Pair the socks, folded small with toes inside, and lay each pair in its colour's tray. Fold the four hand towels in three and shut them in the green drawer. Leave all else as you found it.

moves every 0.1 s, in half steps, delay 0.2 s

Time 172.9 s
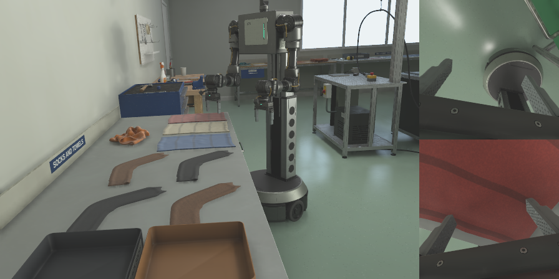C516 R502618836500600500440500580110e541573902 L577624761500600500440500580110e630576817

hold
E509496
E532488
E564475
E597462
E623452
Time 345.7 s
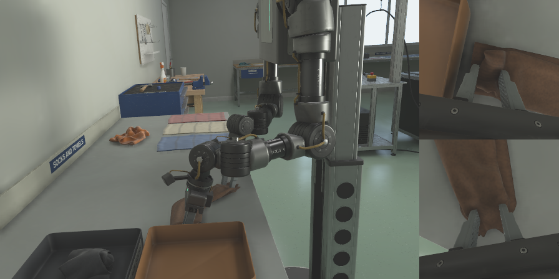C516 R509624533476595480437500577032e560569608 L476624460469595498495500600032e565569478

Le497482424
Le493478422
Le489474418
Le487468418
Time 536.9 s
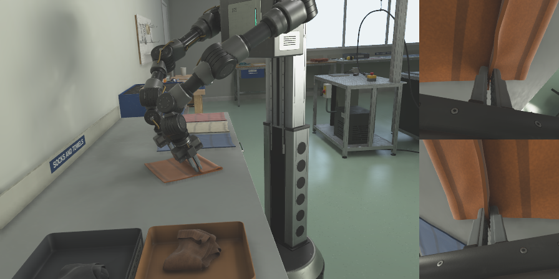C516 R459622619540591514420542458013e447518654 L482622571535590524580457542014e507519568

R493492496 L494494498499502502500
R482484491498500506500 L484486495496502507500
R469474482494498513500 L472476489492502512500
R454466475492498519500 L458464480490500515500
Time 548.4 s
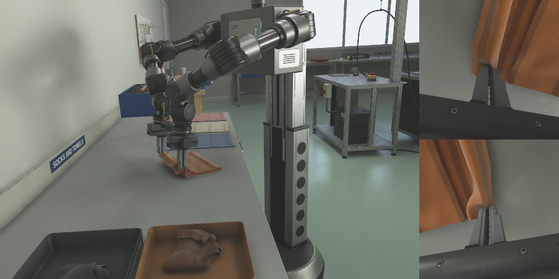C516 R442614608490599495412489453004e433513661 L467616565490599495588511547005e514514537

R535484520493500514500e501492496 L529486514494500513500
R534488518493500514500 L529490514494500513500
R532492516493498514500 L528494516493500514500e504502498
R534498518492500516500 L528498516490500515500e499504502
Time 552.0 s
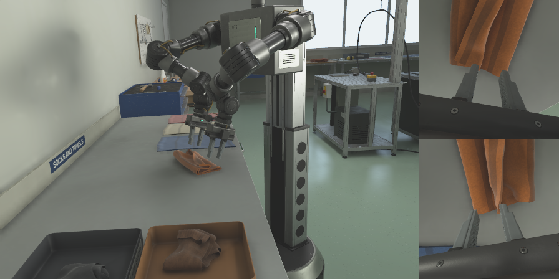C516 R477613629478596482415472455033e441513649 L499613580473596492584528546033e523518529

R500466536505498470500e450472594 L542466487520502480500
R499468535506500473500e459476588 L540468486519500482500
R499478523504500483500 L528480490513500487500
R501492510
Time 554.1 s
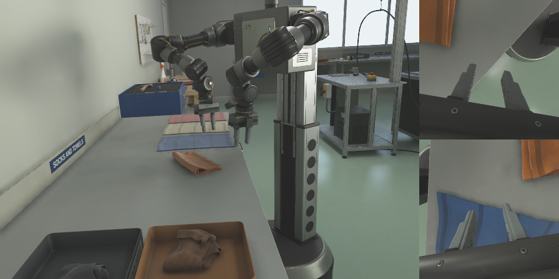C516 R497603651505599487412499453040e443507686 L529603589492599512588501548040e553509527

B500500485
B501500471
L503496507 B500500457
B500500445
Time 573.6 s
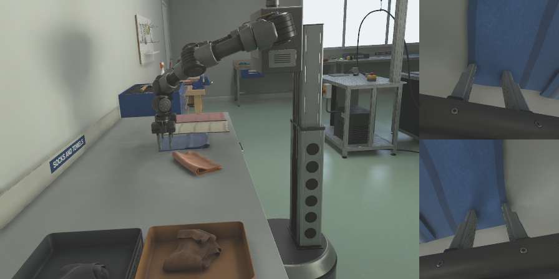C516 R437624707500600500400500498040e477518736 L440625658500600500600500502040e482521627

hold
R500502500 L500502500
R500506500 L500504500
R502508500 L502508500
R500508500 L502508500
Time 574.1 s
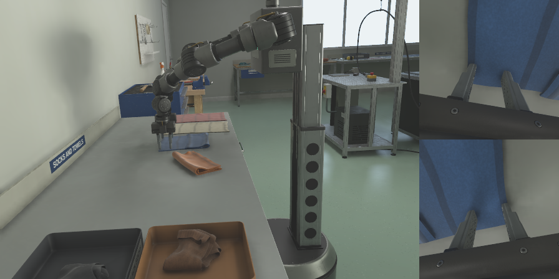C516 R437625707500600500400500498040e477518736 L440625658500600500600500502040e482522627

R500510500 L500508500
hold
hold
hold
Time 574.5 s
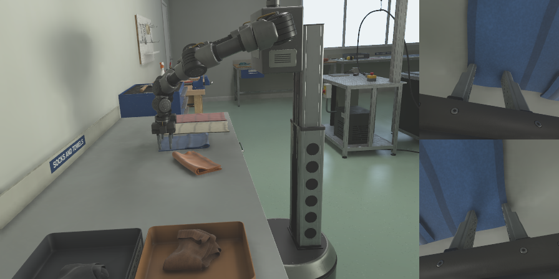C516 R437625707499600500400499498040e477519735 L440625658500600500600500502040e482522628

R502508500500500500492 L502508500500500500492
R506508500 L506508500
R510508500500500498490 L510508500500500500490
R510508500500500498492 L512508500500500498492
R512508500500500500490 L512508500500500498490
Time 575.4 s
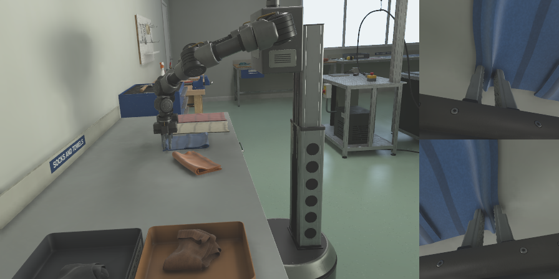C516 R439625707499600500400499498017e477518738 L442625658500600500600500502017e481521625

hold
hold
hold
hold
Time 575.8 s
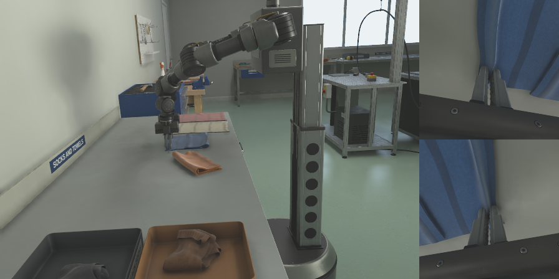C516 R441625707499600500400499498005e477518740 L444625658500600500600500502006e481521623

R504508502500500498490 L502508498500500500490
hold
hold
hold
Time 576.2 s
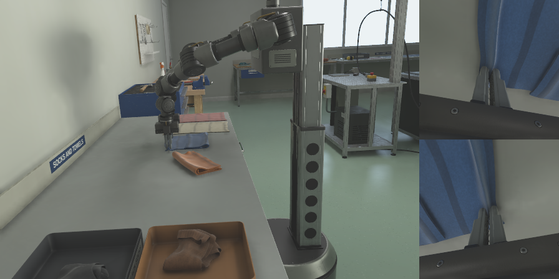C516 R441625707499600500400499498004e477518740 L444625658500600500600500502005e481521623

R510494502 L510496500
R518480502500500500500 L516482500500500502500
R520470502500500502500 L518474500
R522468500 L520470500500500502500
R526470502500498502500 L524472500500500502500
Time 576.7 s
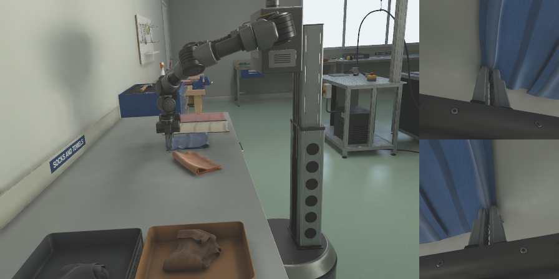C516 R443624707499600500400499498004e477516742 L445624658499600500600501502004e480520620

R526472502500498502500 L524474498500500504500
R526474502500500504500 L524478500500500506500
R528478500500500506500 L524480500498500506500
R532478500500500508500 L528480500498500508500
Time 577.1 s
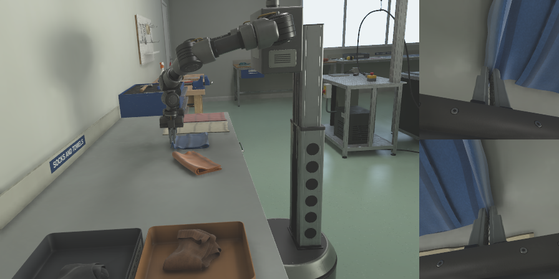C516 R447617707497600500400497497004e476511748 L450618658497600500600503502004e478515614

R532478500500500508500 L530480500500500508500
R534480502500500508500 L532482500500500508500
R536484500500500508500e502488518 L532486500500500508500
R536488500500500508500e500486510 L532490500500500510500
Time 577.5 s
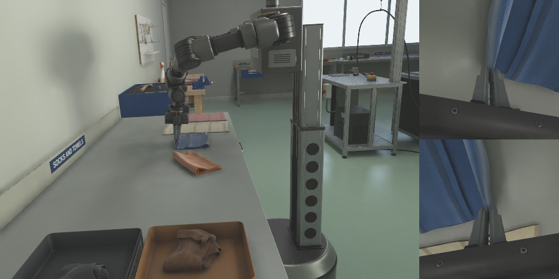C516 R453613707492600500400492497004e476508754 L455614658492600499600508502004e477513609

R534492500500500508500e500492506 L532492500500500510500
R532498500500500510500e502500512 L532498500500500510500
R532504502500500512500 L530502500500500510500
R534510502500500512500 L532510500500500510500
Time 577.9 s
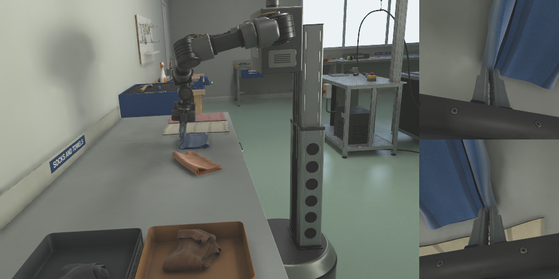C516 R461610707486599500401486497004e477505757 L462612658485599500599515502004e477512607

R532514502500500512500 L532514500500500512500e502508512
R530518500500500512500 L532516500498500512500e502510516
R532520500500500512500 L532516500498500512500
R532524500500500510500 L532520500500500510500
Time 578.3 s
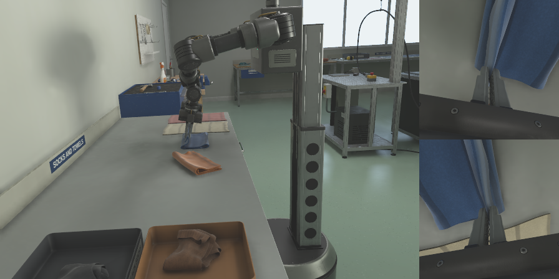C516 R467612708478598499402478498004e477508758 L468613658478598500598522502004e477513607

R532528500500500510500 L532524500500500510500
R532534500500500510500 L532530500500500510500
R530534500500500510500 L530530502500500510500
R520522502 L518520500500500508500
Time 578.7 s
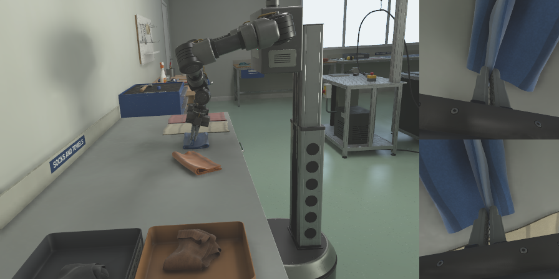C516 R473616708471596499404471498004e478514757 L475617659471596499596529502004e479517610

hold
R500502500 L502502500
hold
hold
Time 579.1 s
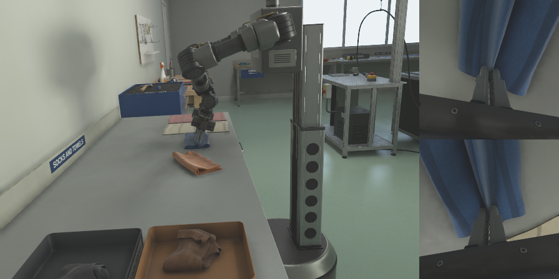C516 R478621708467594499406467498004e480519757 L479621659466594499594534502004e480522612

hold
R502498500500500500510 L500498500500500498510
R502498498500500500509 L502498500500500498509
R502496498 L502496500500500498500
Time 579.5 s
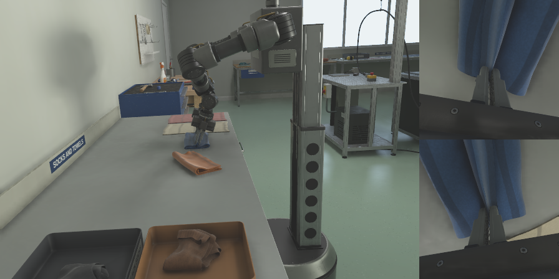C516 R478621708467594499406467498004e480519757 L479621659466594499594534502004e480522612

R504494498500500498512 L504494500500500496506
R506490500 L504490500
R508488500500500496512 L508488500500500496512
R522484500502500490500 L522484500500500490500
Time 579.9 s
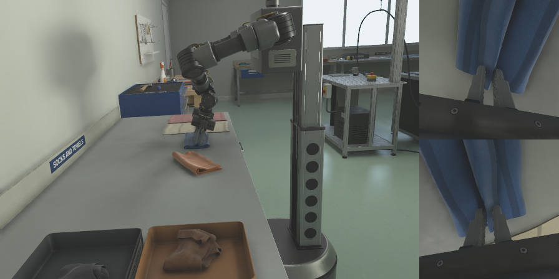C516 R478620708468595499405468498013e479519756 L479620659468595499595532502013e480522612

R538480501502500484505 L538480501500500484504
R552476501500500482500e494478494 L552476501500500482500
R560472503500500482503 L560472501500500480504
R556470507496500482500 L558470497504500482500
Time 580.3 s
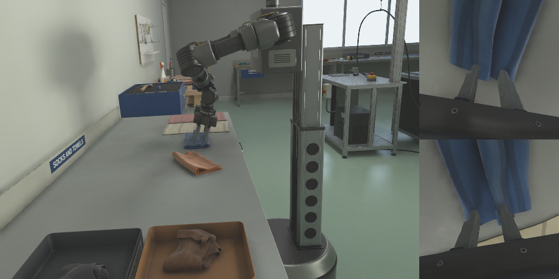C516 R484617708475597500403475497030e479517756 L485617659476597499597524502030e479520611

R550470513492500482503 L550470489508500482503e494482468
R544470523490500482500 L544468477508500482500
R542468533492498482504 L540466467510502482503
R537466543492498482500 L541466459510502484500
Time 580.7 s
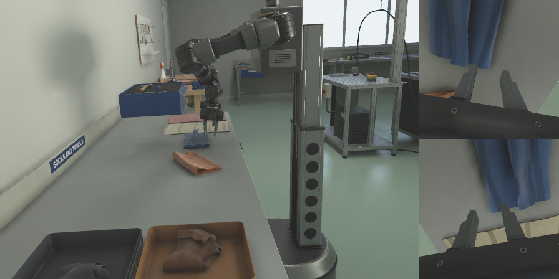C516 R495611710487599496401487498036e478512759 L496611657488599503599512503037e478517608

R533466542490498484500 L537466452510500484500
R522478528494500490500 L524478468506500490500
R510492512498500496500
hold
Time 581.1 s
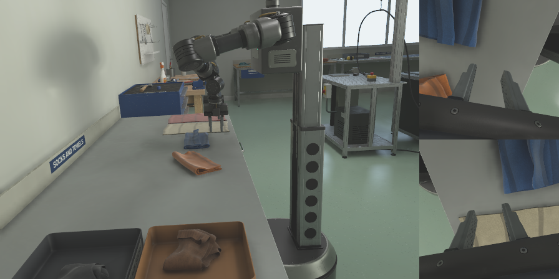C516 R502604718499599490400498497040e483508774 L503604649499600510600501503040e478513594

hold
hold
hold
hold
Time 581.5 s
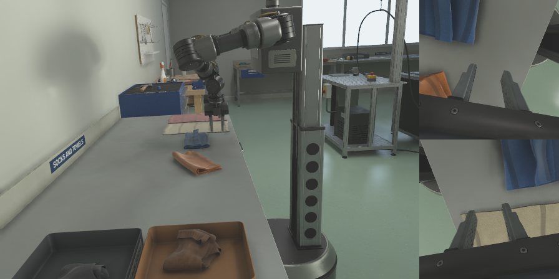C516 R502604718500599490400499497040e484507777 L504603649500599510600500502040e479512591

R472500492502500496492 L472502514498500496493
R444502483506500492485 L442504527494500492485
R428504477508500490500e481480462 L426506533492500490500
R430506477508500490487e481484456 L430508531494502490486
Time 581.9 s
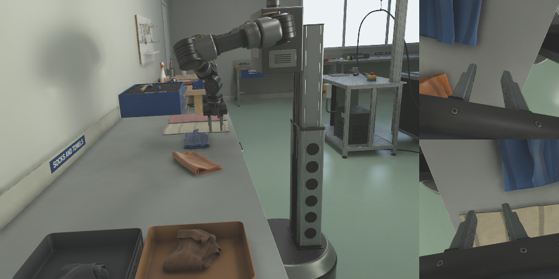C516 R501604718500600490400500497040e483507777 L503603649501600510600499502040e479512591

R436506477508500490500e481484454 L434510529494502490500
R442506479508500490492 L442510525494500490492
R446506481506500490500 L446510523494500492500
R448508481506500490500 L448512519494500492500
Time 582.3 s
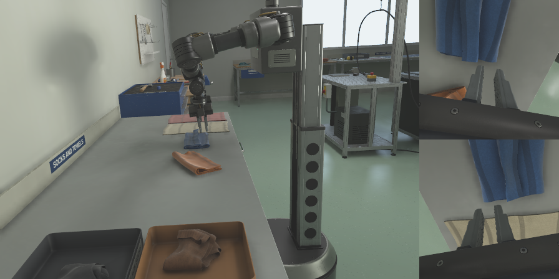C516 R487605713508600496400508497018e479503768 L488605656508600505600492502018e477510598

R448512481504500492500 L450516517496500492500
R446516481502500494497 L450518515498500494497
R448520481500500494500 L452520513500500494500
R454522481500500494495 L456522513500500494495
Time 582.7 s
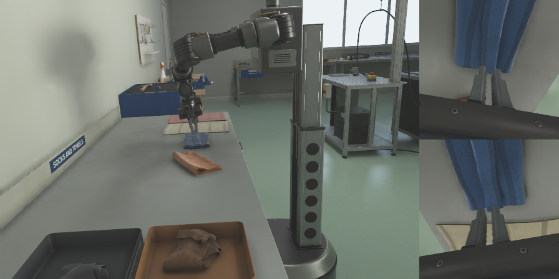C516 R475607709516599500401516498004e477503759 L476608660516599501599484502004e477511607

R464524486500500494500 L466524512500500494500
R476526492500500496500 L478524508500500496500
R490528496500500496500 L492528502500500496500
R502530498500500496500 L502530502500500496500
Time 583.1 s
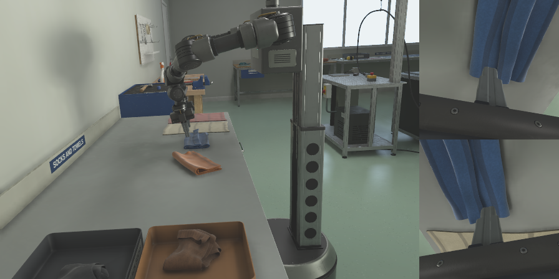C516 R467611706520598500402520498000e476507750 L468612663520598501598480502000e478513615

R508528498500500496500 L510528500500500496500
R512522500500502496500 L512522500500500496500
R516514500 L516514500
R520508500 L520506500e498500496
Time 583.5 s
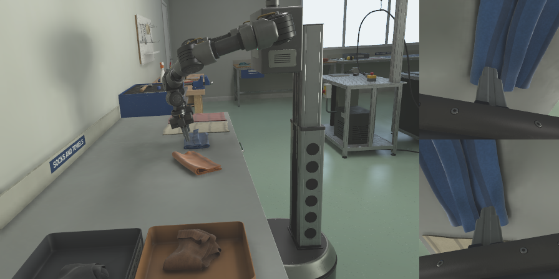C516 R466617705523597500403523498000e476512746 L468618663523597501597477502000e479518619

R528504500 L524502500
R532502500 L528500500
R534500500e500498510 L530500500
R534500500 L530500500
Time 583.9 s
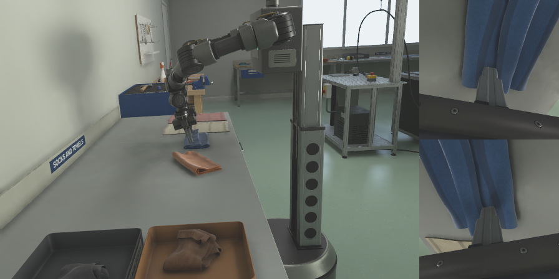C516 R471619705524597500403524499000e477514748 L472620663524597500597476502000e479518618

R534500500500500502500 L532500500500500502500
R534502500500500504500 L532500500500500506500
R534500500500500506500 L532498500500500506500
R534500502500500508500 L532498500500500506500
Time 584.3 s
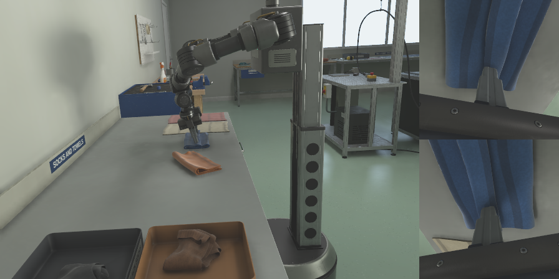C516 R477619705523597500403523499000e477514751 L478620663524597501597476502000e479519615

R534500500500500508500 L534498500500500508500
R534500500500498508500 L534498500500500508500
R534498500500498506500 L536498500500500508500
R534498500500500506500 L534496500500500506500
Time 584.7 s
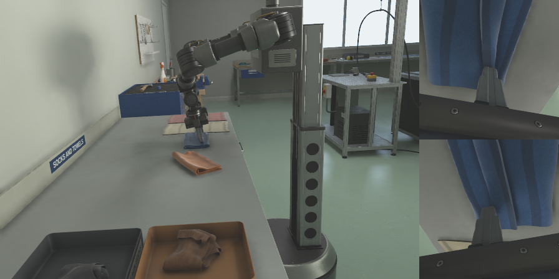C516 R484619706518598500402518499000e478515754 L485620664518598500598482502000e479520612

R522500500 L524498500
R508500500500500502500
R500500500
hold
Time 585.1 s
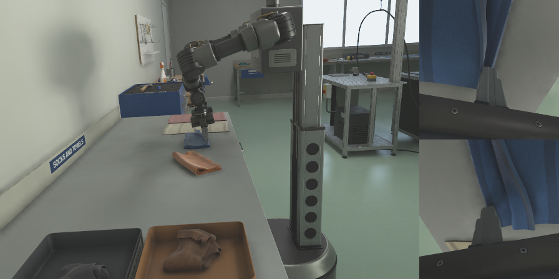C516 R490619706514599500401514498000e478516756 L491619664514599501599486502000e480521610

hold
hold
hold
R500478502 L500500502500500502500
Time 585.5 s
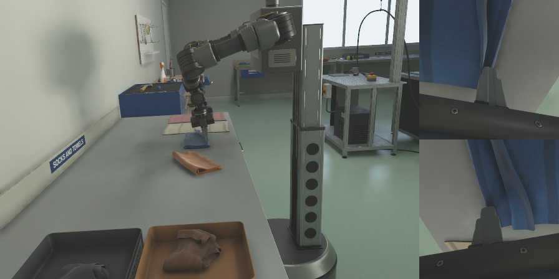C516 R490619706514599500401514498000e478516756 L491619664514599500599486502000e480521610

R500458504e492462504 L498500502500502504500
R500452504e492458506 L496500502500502506500
R500460504e496470508 L496500500500500506500
R488470506500500498500 L496502500500500506500
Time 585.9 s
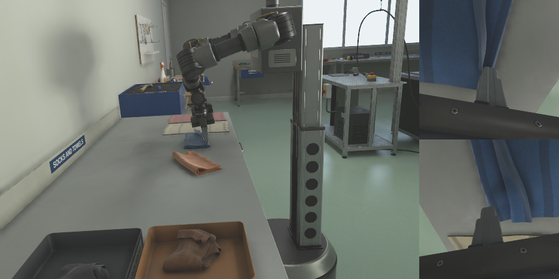C516 R490615706514599500401514498000e478512756 L491620664513599500599487502000e480521611

R474478506500500494500 L496502500500500506500
R460484505502500492500 L496502500500500504500
R448486505500500492500 L494504500500500504500
R440488503500500494500 L494504500500500506500
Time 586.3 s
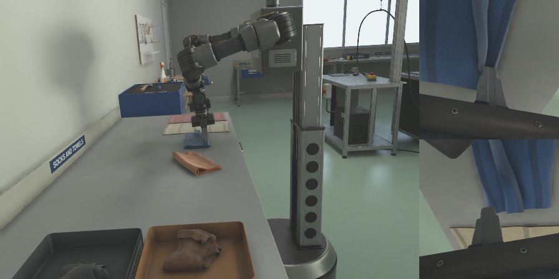C516 R487608707516599500401516498000e477507758 L490620664508600500600492502000e480521611

R442494503500500494500 L496504500500500506500
R446506501500500494500 L498504500500500506500
R450518503500500496500 L498506500500500506500
R460530501500500496500 L498508500500500506500
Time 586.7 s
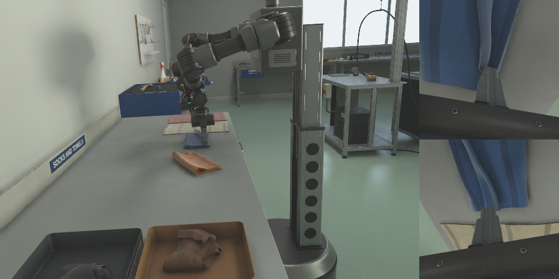C516 R476606708520598500402520498000e476504756 L489620664505600500600495502000e480521611

R470536502500500496500 L498510498500500508500
R486536500 L498508498
R502532500 L500506500
R516526500e502514498 L500506500
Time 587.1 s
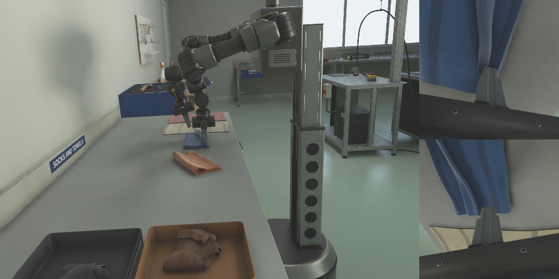C516 R468612708524597500403524498000e476508751 L488622664501600500600499502000e480523612

R522522502
R524516500500500502500
R524512500500500506500 L500502500
R526506500500500508500
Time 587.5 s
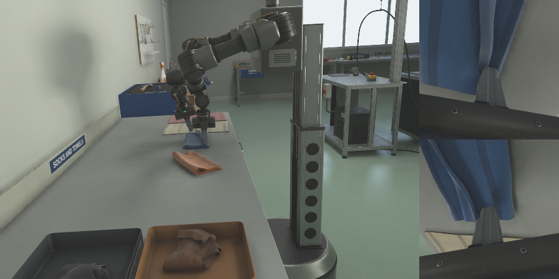C516 R470618709524597500403524498000e476511750 L488623664500600500600500502000e480523612

R528506500500500506500
R528506500500500506500
R528506500500500506500
R526506500500500510500
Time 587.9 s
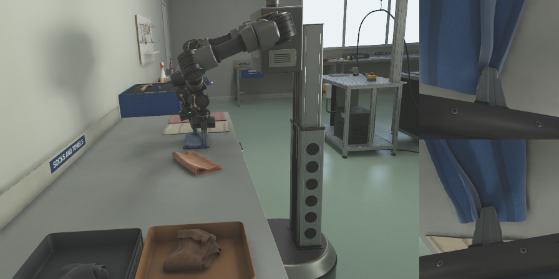C516 R476619709520598500402520498000e477513753 L488623664500600500600500502000e480523612

R524506500500500514500
R520506502500500516500
R518504502500500516500
R518504500500500516500
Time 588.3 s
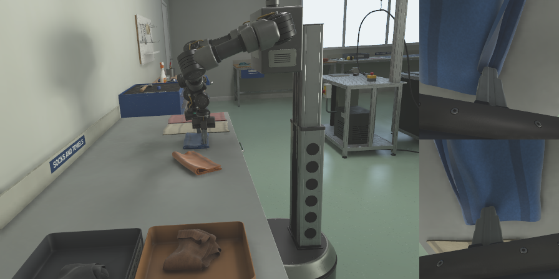C516 R481621709512599500401512498000e478514756 L488623664500600500600500502000e480523612

R516504498500500516500
R510504500
R504502500
hold
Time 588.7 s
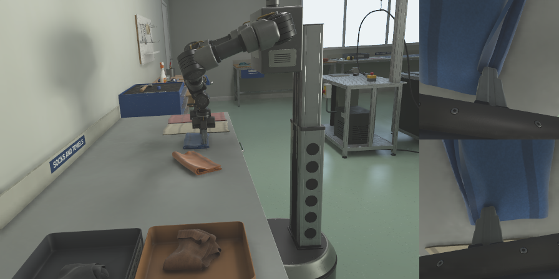C516 R484622709501600500400501498000e479516758 L488623664500600500600500502000e480523612

hold
L500498498
L500494498
L498486496e494484502
Re498496498 L496480496
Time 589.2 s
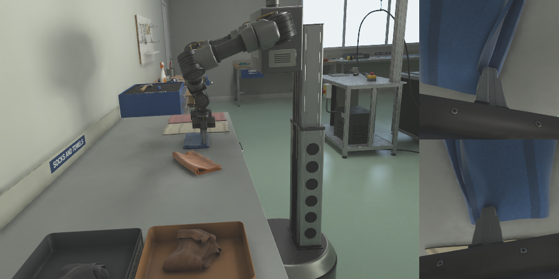C516 R484622709500600500400500498000e479516758 L488623664500600500600500502000e480523612

L492470490502500498500
L484464482506500500500
L474454474510500500500
L470450468510500500500
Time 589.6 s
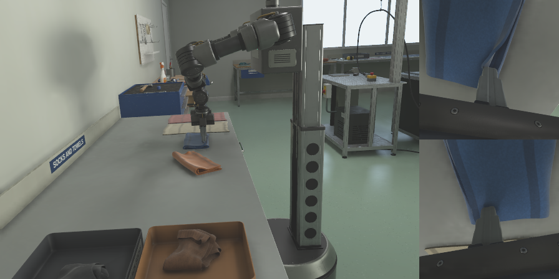C516 R484622709500600500400500498000e479516758 L487618662500600501600500502000e479519610

L478464476
hold
hold
hold
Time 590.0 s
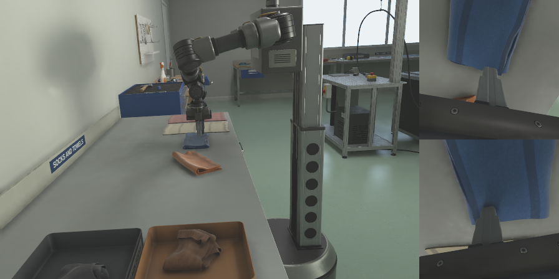C516 R484622709500600500400500498000e479516758 L482610657500600506600500502000e478513599

hold
hold
hold
L500500500
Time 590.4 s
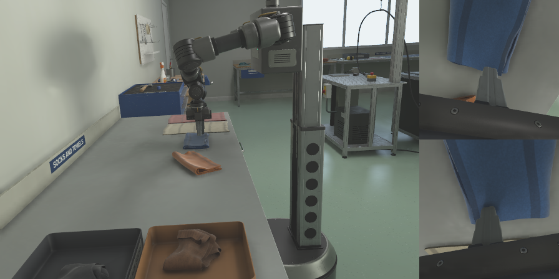C516 R484622709500600500400500498000e479516758 L482610658500600506600500502000e478513599

hold
hold
hold
R500472500500500502510 L514488490502498500510
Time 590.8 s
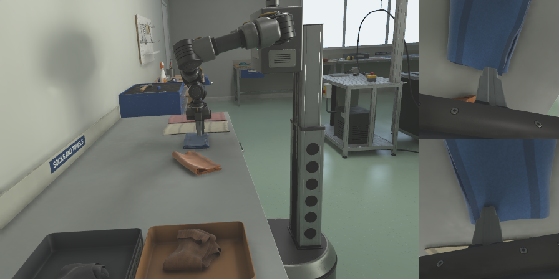C516 R484622709500600500400500498000e479516758 L482610657500600506600500502000e478513599

R502448498498500502517 L530478478502498500517
R506440496496500502500 L540476471
R516450496496500500515 L546480467502500500509
R528458496494500500500e498470510 L549482463
